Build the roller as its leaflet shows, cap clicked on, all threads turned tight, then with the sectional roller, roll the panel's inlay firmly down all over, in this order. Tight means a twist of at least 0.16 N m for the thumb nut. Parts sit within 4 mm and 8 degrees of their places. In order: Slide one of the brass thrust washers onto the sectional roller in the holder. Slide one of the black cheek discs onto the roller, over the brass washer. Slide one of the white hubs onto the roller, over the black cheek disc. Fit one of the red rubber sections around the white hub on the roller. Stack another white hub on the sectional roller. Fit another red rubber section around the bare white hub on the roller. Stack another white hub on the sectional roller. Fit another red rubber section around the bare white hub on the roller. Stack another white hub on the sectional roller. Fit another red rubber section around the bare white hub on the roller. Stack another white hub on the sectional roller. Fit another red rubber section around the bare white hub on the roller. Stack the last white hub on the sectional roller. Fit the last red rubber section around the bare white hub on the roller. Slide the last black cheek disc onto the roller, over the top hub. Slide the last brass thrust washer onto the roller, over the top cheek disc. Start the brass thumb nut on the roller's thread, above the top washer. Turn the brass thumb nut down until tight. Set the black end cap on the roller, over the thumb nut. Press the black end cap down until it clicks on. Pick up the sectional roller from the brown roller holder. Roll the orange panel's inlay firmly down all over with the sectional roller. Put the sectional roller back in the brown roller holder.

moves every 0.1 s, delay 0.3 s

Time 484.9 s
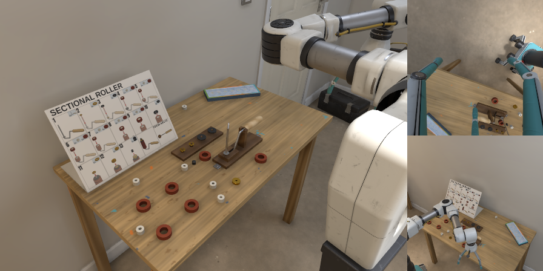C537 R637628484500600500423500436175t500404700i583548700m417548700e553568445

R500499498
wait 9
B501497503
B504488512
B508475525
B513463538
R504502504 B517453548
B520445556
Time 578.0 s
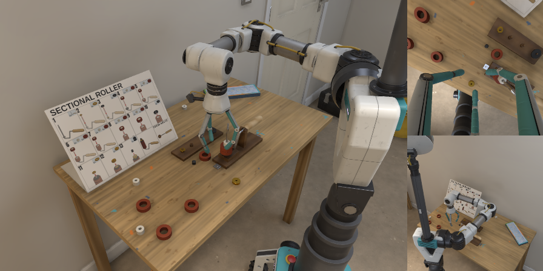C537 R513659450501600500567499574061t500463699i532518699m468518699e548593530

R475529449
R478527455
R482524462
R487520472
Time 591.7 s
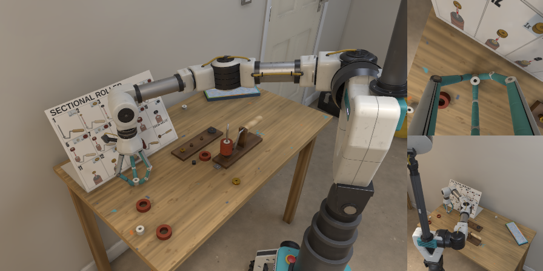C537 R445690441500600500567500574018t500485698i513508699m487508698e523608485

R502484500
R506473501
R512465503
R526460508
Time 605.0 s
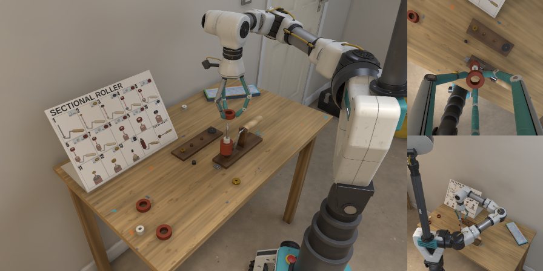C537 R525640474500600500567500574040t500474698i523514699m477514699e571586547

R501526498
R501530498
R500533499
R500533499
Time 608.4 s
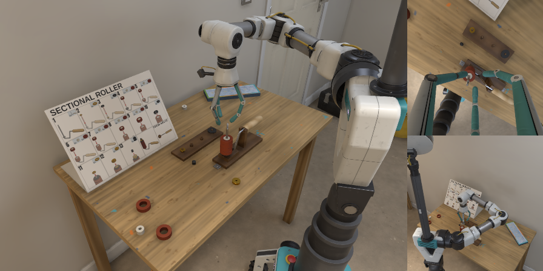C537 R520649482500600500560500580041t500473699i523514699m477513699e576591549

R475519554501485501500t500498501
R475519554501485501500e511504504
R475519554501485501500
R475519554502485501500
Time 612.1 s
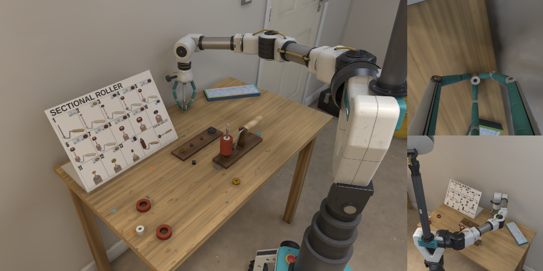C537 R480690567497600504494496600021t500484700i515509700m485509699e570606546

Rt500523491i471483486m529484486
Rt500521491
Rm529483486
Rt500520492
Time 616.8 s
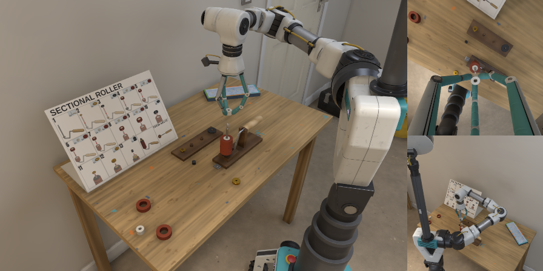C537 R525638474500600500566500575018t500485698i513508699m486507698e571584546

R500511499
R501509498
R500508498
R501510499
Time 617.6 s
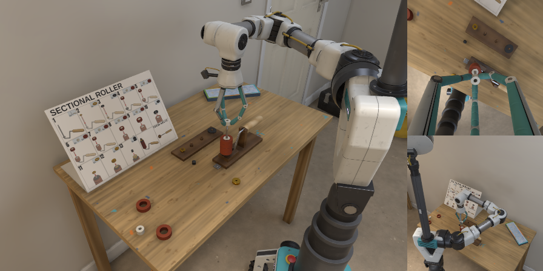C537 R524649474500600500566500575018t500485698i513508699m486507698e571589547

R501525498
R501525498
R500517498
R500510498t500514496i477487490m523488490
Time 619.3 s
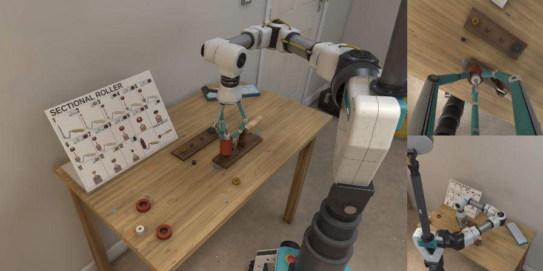C537 R524663473500600500566500575034t500478699i521512699m479512699e572596547

R496464495t500491500i507504500m493504500
R489459489t500487500i511506500m489507500
R476472477t500490500
R463491466
R455510459
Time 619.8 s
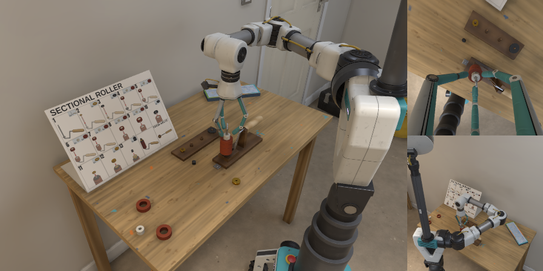C537 R524657473500600500566500575041t500473699i523513699m476513700e571593547

R452519458
R453522458500501500500
R454523458e461508463
R454523458
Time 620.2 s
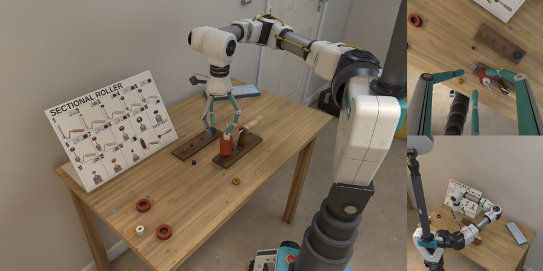C537 R515650466500600500566500575061t500463699i532518699m468519700e558590538

R453523458
R453523458
R453524458
R454524458
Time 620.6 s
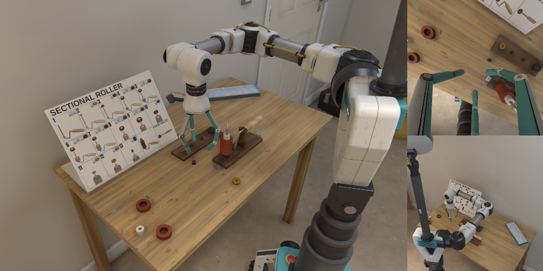C537 R497659450501600501567499574061t500463699i532518699m468519700e543593524

R454523458
R453523458
R454523459
R459521464
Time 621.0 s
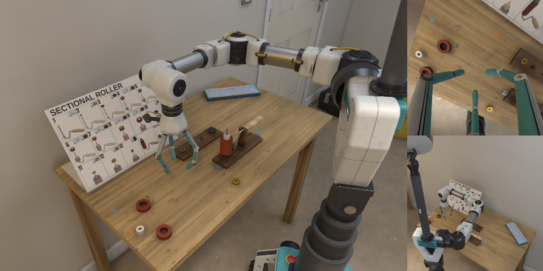C537 R480668435501600501567499574061t500463699i532518699m468519700e531597507

R467519470
R477516478
R484514485
R491510491
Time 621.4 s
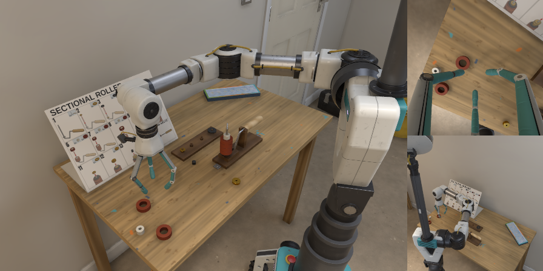C537 R464676421501600501567499574061t500463699i532518699m468519700e523601487

R496506496
R499503498
hold
R501500499
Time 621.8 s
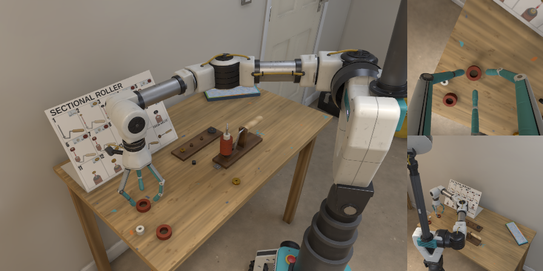C537 R457681416501600500567499574061t500463699i532518699m468519700e521604477

hold
hold
R500503499
R500507498
R500512498
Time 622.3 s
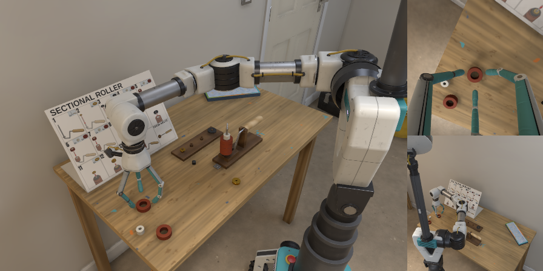C537 R456683415500600500567500574061t500463699i532518699m468519700e521604476

R500514499
R501514500
R501512499
R501508499
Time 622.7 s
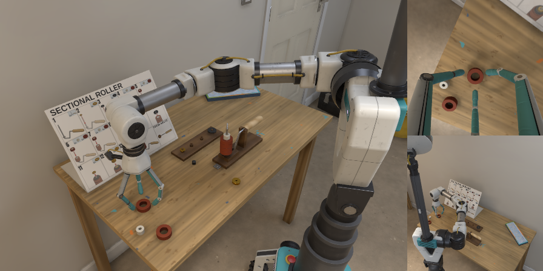C537 R456686415500600500567500574061t500463699i532518699m468519700e521605476

R501505498
hold
R501500499
hold
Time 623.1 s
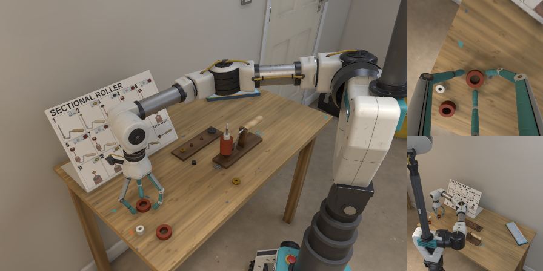C537 R456690415500600500567500574061t500463699i532518699m468519700e521608475

Rt500506500i495497500m505497500
Rt500511500i491495500m510494500
Rt500512500i490494500m511494500
Rt500501500i498499500m502499500
Rt500508498i490494497m510494497
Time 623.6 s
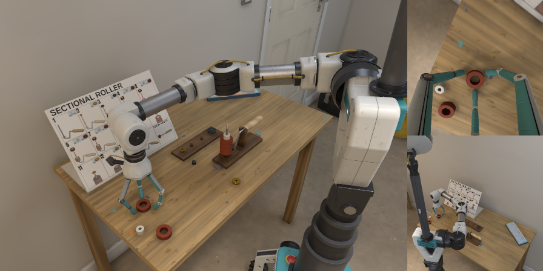C537 R456690415500600500567500574056t500466700i530517699m470518700e521608475

Rt500517494i478488492m521487492
Rt500526492i469482488m532482488
Rt500524492m531482488
hold
Rt500522493
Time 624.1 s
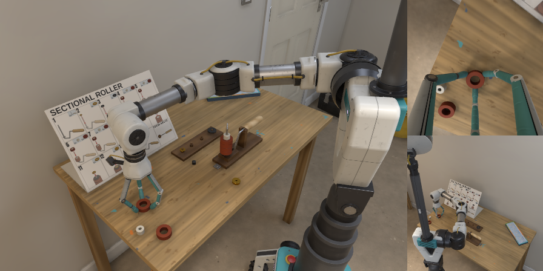C537 R456690415500600500567500574042t500473699i524514699m476514699e521608475

hold
hold
R501493499
R501485499
R504475502
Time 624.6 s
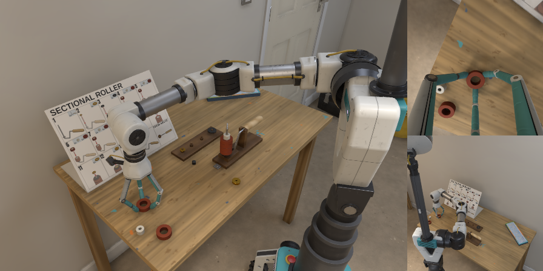C537 R456690415500600500567500574040t500475698i523514699m477514699e521608475

R509468506
R519463515
R529462523
R537465531
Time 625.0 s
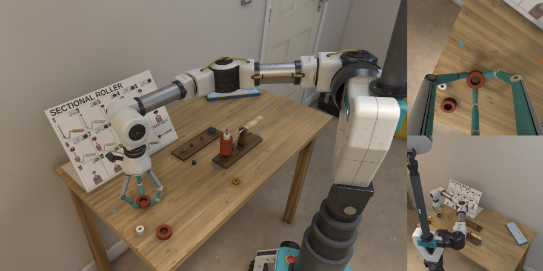C537 R457685415500600500567500574040t500475698i523514699m477514699e521606476

R542469534499500499500
R543472535
R544473536
R544473535
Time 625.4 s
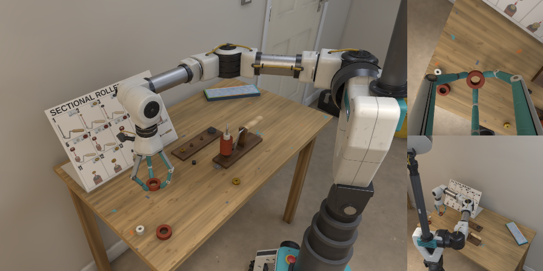C537 R466673424499600500567500574040t500475698i523514699m477514699e524600489

R544473535
R543473535
R544473535
R544473536
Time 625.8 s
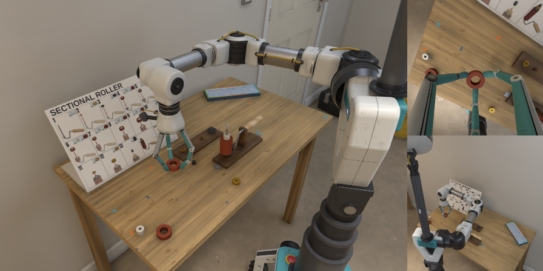C537 R481664436500600499567501574040t500475698i523514699m477514699e531596508

R543473535
R543473536
R543473535t500521494i470482488m531483488
R544474536
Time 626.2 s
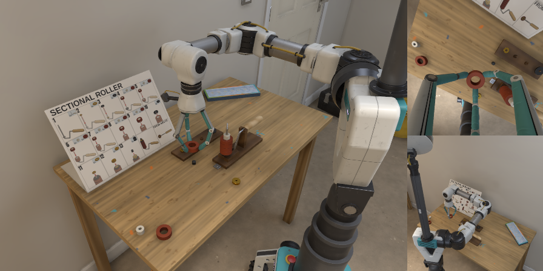C537 R496655449500600499567501574040t500475698i523514699m477514699e542592523

R544475534e544491534
R540479531e542491529
R534484526
R525490520
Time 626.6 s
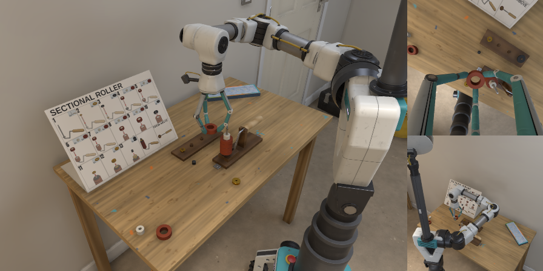C537 R511646462500600499567501574040t500475698i523514699m477514699e555589536

R518494514
R512496509
R507497504
R504498501
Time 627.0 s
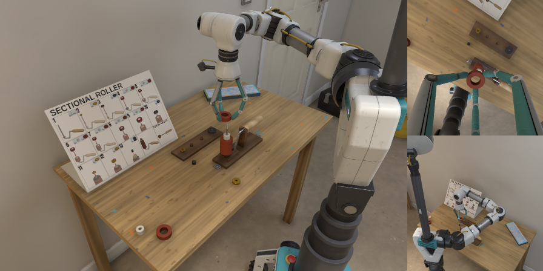C537 R522641472500600499567501574040t500475698i523514699m477514699e568586545

hold
hold
R501505498
R500511497501500501500
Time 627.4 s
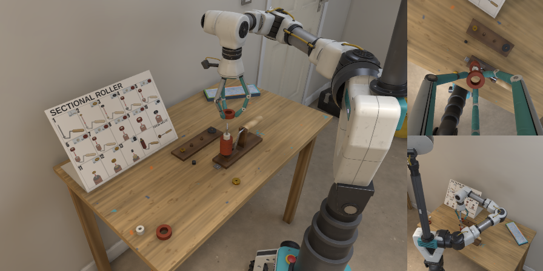C537 R525640474500600499567500574040t500475698i523514699m477514699e571586547

R500519498
R500524498
R501530499
R501533499i469483488m531482487
R501533499
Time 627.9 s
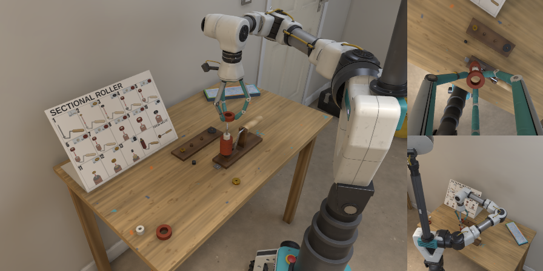C537 R524644474500600500567500574040t500475698i523514699m477514699e571588547

R501530499
R501524499
R501519498
R500512498
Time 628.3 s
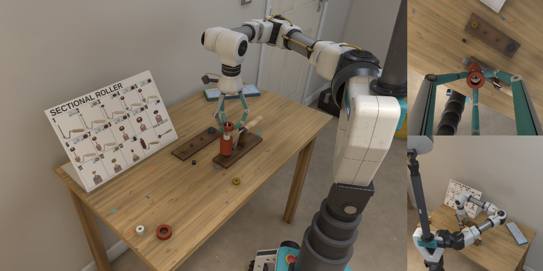C537 R525653474500600500567500574040t500475698i523514699m477514699e572593547

R500507498t500516496i476487492m524486492
R500503499t500505499i492495498m508495498
Rt500499500i501500500m499500500
Rt500499500i501501500m499501500
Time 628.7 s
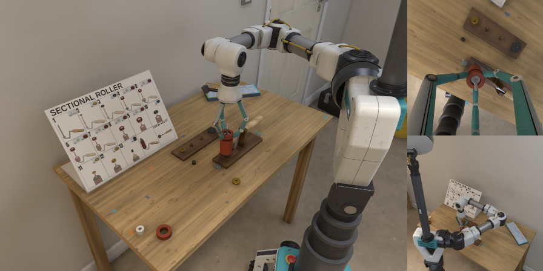C537 R525662474500600500567500574040t500475698i523514699m477514699e572597547

Rt500499500i501501500m499501500
Rt500498500i502501500m499501500
Rt500495500i504502500m496502500
Rt500494500i504502500m496502500
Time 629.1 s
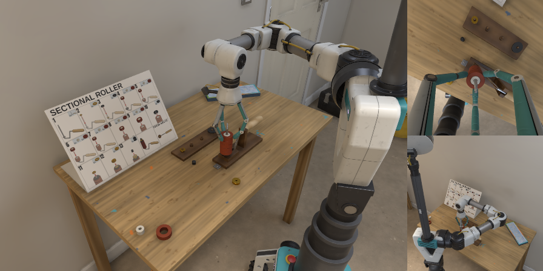C537 R524664474500600500567500574043t500473698i524515699m476515699e572597548

hold
Rt500498501
Rm499500500
Ri501500501
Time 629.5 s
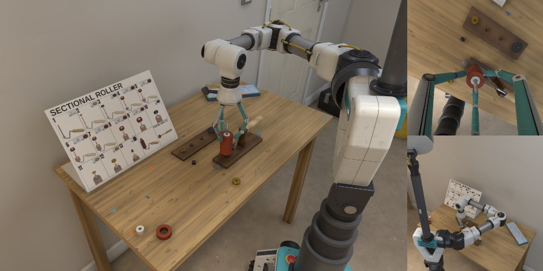C537 R524664474500600500567500574052t500468699i528517699m472517699e572597548

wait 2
R501489499
R501478498
R499464496e498484499
R495459491t500503500i497498500m502499500e491480495
R484467479500501500500t500505500i495497500m504498500e476483486
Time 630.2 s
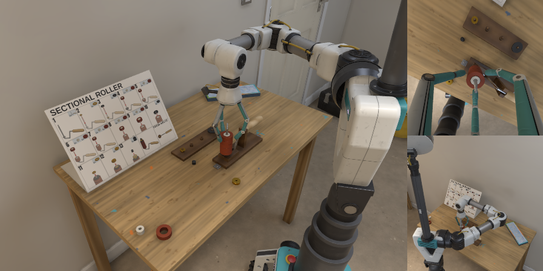C537 R524663474500600500567500574056t500466699i530518700m471517699e572597548

R473481465500503500500t500505500e462489477
R465499455500504500500t500505500i495497500m504498500
R462510452500504500500t500501500i499499500m500499500
R463517452500504500500t500507498i491495497m508495498
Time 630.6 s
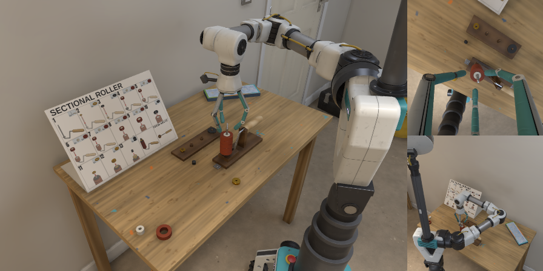C537 R523651471499600500567500574051t500469699i528516700m472516699e569591545

R463519452500505500500t500501500i499499500m501499500
R463519452500505500500t500504499i495497498m505498499
R463519452500505501500t500497501i503502501m498501501
R463519452500504501500
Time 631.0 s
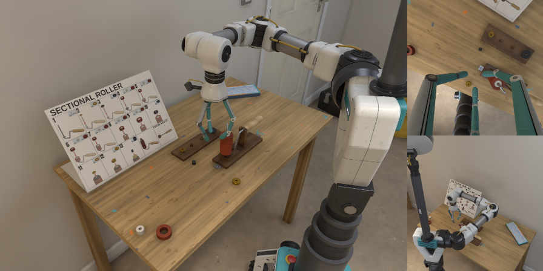C537 R510653456500600500570500571041t500473699i523513699m476514699e551591533

R463519452500504501500
R463518452500504501500
R463519452500505501500
R463519452500505501500
